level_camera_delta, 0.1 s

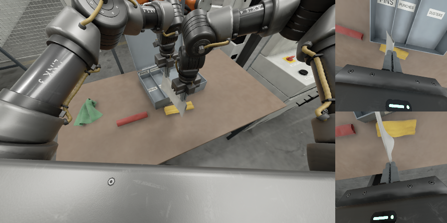R 75 429 343, 0 100 1, 90 0 43, 2. L -4 432 511, -1 100 0, 90 1 44, 2. Base. Head 2 58. Camera 1493, 0 85 53, 100 0 0

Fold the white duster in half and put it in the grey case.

R500500499500500500498 L500500500500500500498 B500500425 E501500
